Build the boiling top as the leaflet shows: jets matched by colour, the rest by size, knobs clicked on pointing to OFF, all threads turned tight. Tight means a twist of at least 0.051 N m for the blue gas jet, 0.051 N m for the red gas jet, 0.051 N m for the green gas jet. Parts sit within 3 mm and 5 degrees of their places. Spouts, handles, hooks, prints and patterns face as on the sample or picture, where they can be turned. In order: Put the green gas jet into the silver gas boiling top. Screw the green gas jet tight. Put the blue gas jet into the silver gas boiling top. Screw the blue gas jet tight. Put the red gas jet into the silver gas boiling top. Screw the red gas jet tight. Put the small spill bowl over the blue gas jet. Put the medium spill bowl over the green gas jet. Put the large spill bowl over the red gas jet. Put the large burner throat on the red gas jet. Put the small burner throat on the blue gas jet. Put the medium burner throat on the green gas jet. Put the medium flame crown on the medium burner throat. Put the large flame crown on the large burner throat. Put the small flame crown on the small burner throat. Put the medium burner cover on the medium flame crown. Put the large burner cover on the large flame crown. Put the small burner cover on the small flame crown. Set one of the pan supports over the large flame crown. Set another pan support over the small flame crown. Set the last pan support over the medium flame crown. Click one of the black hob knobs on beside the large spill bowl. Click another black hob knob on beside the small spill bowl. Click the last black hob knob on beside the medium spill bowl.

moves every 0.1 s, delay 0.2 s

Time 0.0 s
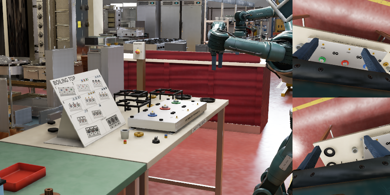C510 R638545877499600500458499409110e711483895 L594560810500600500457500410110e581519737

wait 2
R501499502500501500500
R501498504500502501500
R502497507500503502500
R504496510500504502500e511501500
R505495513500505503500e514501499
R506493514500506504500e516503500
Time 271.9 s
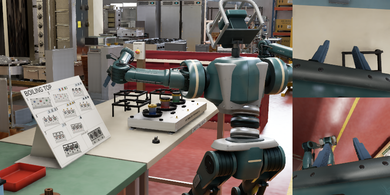C510 R667585850500600500597500525058e721550802 L442586826450582528555505583059e469557737

L445502487502493503500e500499497
L446504483502493503500e500499496
L447506480502492503500
L450507475502492503500
L453509470502493504500
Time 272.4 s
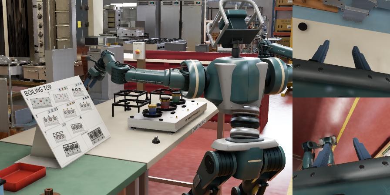C510 R667585850500600500597500525058e721550802 L412588819443579523543505590059e469557736

L456511466502493504500
L459514464502493503500
L463519463502493503500
L466524463502493503500
L471532465502493504500
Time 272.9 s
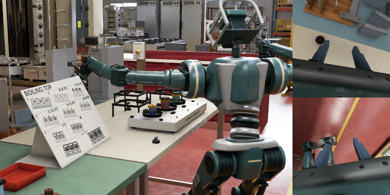C510 R667585850500600500597500525058e721550802 L388596799435574517529503596059e469560730

L477538468503494504500
L486541475503495503500
L494541481502495502500
L500533489501496502500
L502523493
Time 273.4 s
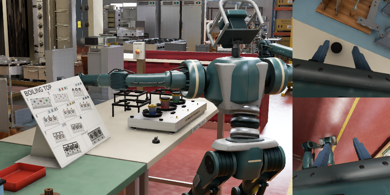C510 R667585850500600500597500525058e721550802 L379616786430570513519500598059e469564725

L501512497
L501505499500500500500
hold
hold
L493506504
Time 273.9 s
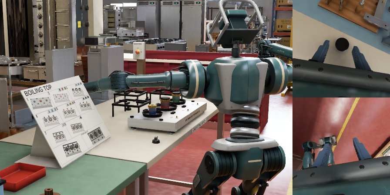C510 R667585850500600500597500525058e721550802 L380621784429570513518500598059e469565724

L487512506
L490511505500501500500
L496505502
L497504500
L496505501
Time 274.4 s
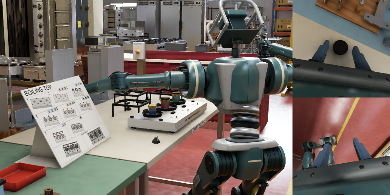C510 R667585850500600500597500525058e721550802 L376624786429570514519500598059e469567730

L497504501
hold
L500500500
L500500500500500500460
L500500500500500500460
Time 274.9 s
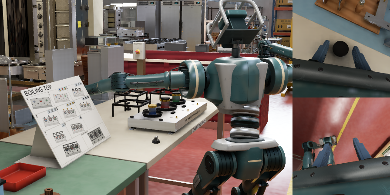C510 R667585850500600500597500525058e721550802 L375626786429570514519500598059e469567732

L500500500500500500460
L500500500500500500460
L500500500500500500460
hold
hold
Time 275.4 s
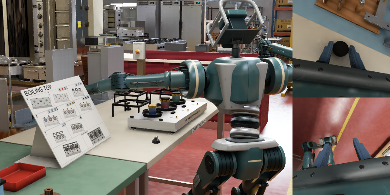C510 R667585850500600500597500525058e721550802 L375626786429570514519500598039e469567732

hold
L501487500496503498500
L503473500490507497500
L510459501482514495500
L519455503475521492500
L530457504471528489500
Re500501500 L539464505469532487500e500485501
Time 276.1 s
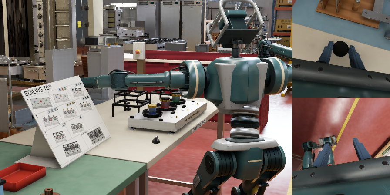C510 R667585850500600500597500525058e721550802 L379611787437577509538521590039e469563731

L545473504469534486500
L549480505470536485500
L551486503472538483500
L553489502474538482500
L553492500477539480500
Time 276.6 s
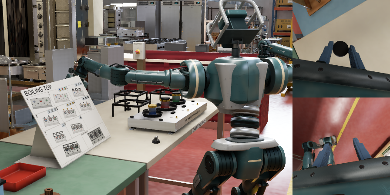C510 R667585850500600500597500525058e721550802 L402598788459591495586540531039e469558731

L553494499479540479500
L554497497481540477500
L553498497483540477500
L546499497487535479500
L539499497491529481500
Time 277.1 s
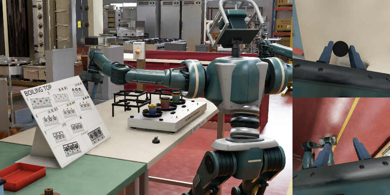C510 R667585850500600500597500525058e721550802 L430595787486597480589504454039e469557731

Re500501500 L537500497492526481500e501490500
L540500497493529479500e502482500
L545499496494532477500e503478498
L550500495496535474500e503481498
L554499494497536470500e503483500
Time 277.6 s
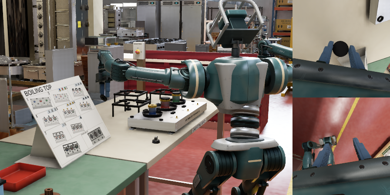C510 R667585850500600500597500525058e721551803 L451594785506594468547469417039e469551731

L557499494499537468500e503486501
L558499493501536467500e502491501
L559500493503533468500
L559500492504531468500
L557501491506527470500e497514499
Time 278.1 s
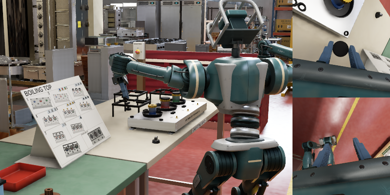C510 R667585850500600500597500525058e721551803 L480594781531584455468464412039e470546731

L555501491506523472500e497515499
L547503491506518477500e499508500
L536504493504513482500e499506501
L522504495503507489500
hold
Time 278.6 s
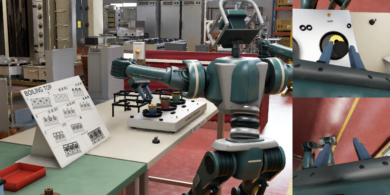C510 R667585850500600500597500525058e721551803 L506595777546571447427496432039e470551731

L502501500
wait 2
L500500500
hold
L501502498
L501504497
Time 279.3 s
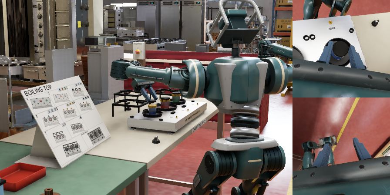C510 R667585850500600500597500525058e721551802 L508596776548570447426500433039e469552731

L501505498
L501505499
L500504500
L500504500
L500505500
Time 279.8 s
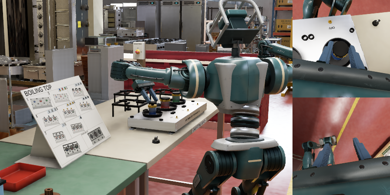C510 R667585850500600500597500525058e721551802 L509598775548570447426500433039e469553730

L500505500
L500505500
L500504500
L500500500
hold
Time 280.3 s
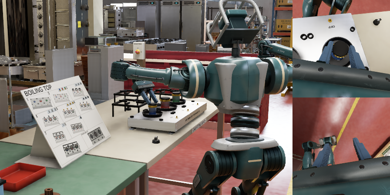C510 R667585850500600500597500525058e721551802 L509600775548570447426501433039e469553731

hold
hold
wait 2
L500500500500500500513
hold
hold
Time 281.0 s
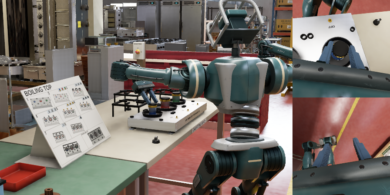C510 R667585850500600500597500525058e721551802 L509600775548570447426500433041e469553730

hold
L500495501500499501500
L500484504499495505500
L500476507496488512500
L499476511492478521500
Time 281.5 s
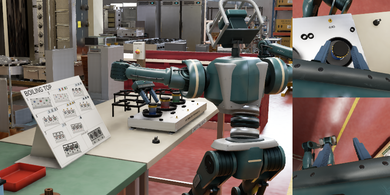C510 R667585850500600500597500525058e721551802 L509595776547572449429496429052e469553730

L497480514491469527500
L495484515491465529500e502487501
L494487515492464528500e503485502
L492490516493462527500e503486502
L491493516495461525500e502491500
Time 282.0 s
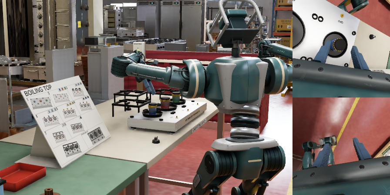C510 R667585850500600500597500525058e721551802 L507587783537584460481464409052e470546732

L491496516496460524500e502491500
L491498516497459522500
L491499516498458521500
L490500516500458520500
L490501516501457518500
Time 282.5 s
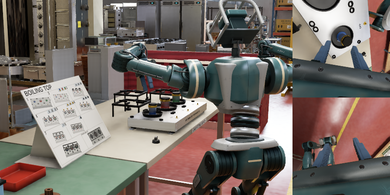C510 R667585850500600500597500525058e721551802 L502584791523594476561467428052e471542732

L489501517503456517500
L489501518505456515500e499503501
L488500518506456513500
L486501517507457511500
L488500514506465509500
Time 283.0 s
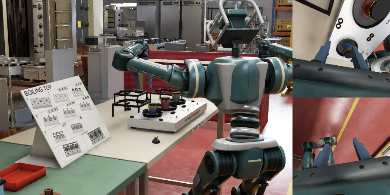C510 R667585850500600500597500525058e721551802 L496585800507600493600493494052e471541733

L494500507503481504500
hold
hold
L500500500
B500500501
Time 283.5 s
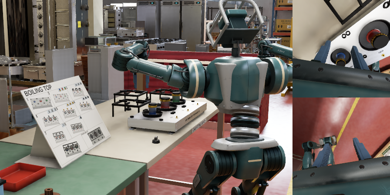C510 R667585850500600500597500525058e721551802 L493585804500600500597500526052e472541733

B500500506
B500499513
B501499521
B501499528
B501499535
B501499542
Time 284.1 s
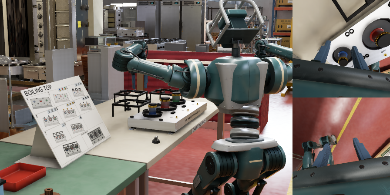C510 R659585855500600500595500532058e718551809 L489585797500600500595500532052e472541726

B502498548
B502498554
B502498560
B502498565
B502497570
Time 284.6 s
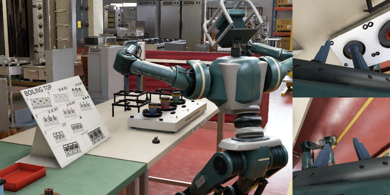C510 R639585863500600500588500548058e703551830 L481585777500600500588500548052e476541703

B502497574
B503497578
B503497581
B503497583
B503497585
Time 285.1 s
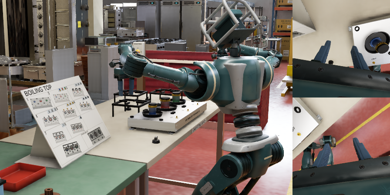C510 R603585869500600500572500570058e674551854 L474585743501600500571500570052e491541671

B503497587
B503497587
B503497587
B503497585
B503497585
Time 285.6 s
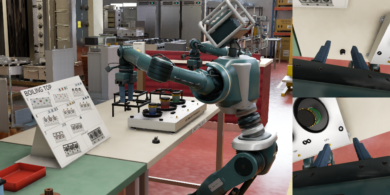C510 R562585864500600500546500589058e634551872 L479585704500600500546499589052e517541640

B502497582
B502497580
B502497576
B503497572
B503497568
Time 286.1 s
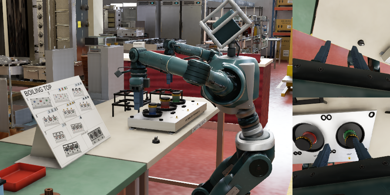C510 R524585845500600500516500599058e593551876 L497585668500600500515499599052e550541620

B502498563
B502498558
B502498552
B501498545
B501499539
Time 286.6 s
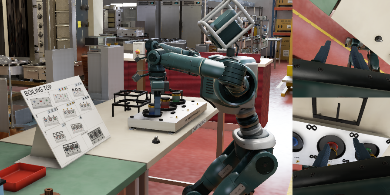C510 R504585828500600500496500600058e562550871 L512585649500600501495499600052e578541612

B501499532
B501499525
B501499517
B500500510
hold
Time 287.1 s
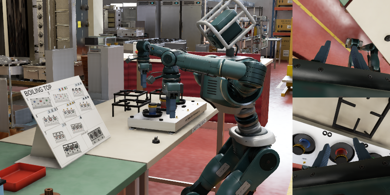C510 R495585818500600500485500599058e548551867 L523585640500600500484500599052e591541611

hold
hold
hold
hold
R491496489495508502478
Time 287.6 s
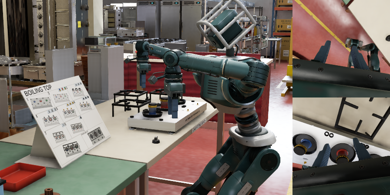C510 R494585817500600500484500599058e547551866 L523585639500600500484500599052e592541611

R481492478490517505500
R475492470486523505500
R473495467483526505500
R473497468480528504500
R474497469479528503500
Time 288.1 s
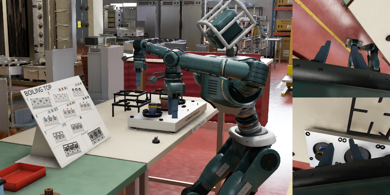C510 R485582806491598483514518597036e543549864 L524585639500600500484500599052e592541611

R476497471479527501500
R477497472478526499500
R478497473477526497500
R478498474476525496500e499504500
R479497475475523495500e498503499
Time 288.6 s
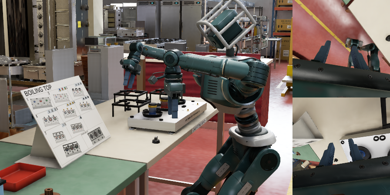C510 R471580789474584452559553561036e541551863 L524585639500600500484500599052e592541611

R479497476475522494500e499504500
R480497476474521492500
R480497475474519491500
R480496476473517490500
R480496476472516489500
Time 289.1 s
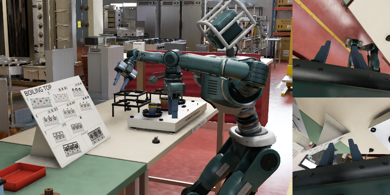C510 R461579777463563432579560512036e539554862 L524585639500600500484500599052e592541611

R480496476472515488500
R481496476471513487500
R480495476471511486500
R480495476471509485500
R480495475470507485500
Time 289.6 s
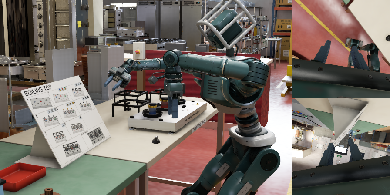C510 R451576765455533417588533465036e533560858 L524585639500600500484500599052e592541611

R479496475470506485500
R478496475470504485500
R478495473470502484500
R477495472470499484500
R475494471471498485500
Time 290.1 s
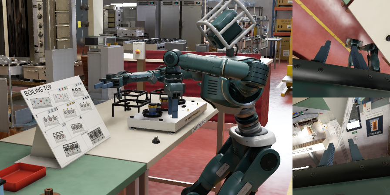C510 R439574752452499412587484453036e524578847 L524585639500600500484500599052e592541611

R477496474475497487500
R481497478480497490500
R489498487489499495500
hold
hold
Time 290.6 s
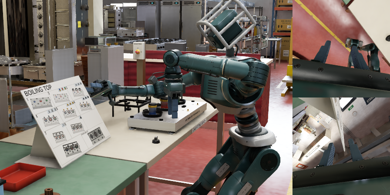C510 R429571740453474415582450470036e517592827 L524585639500600500484500599052e592541611

hold
R499501492
R496500485
R494498479
R493499475
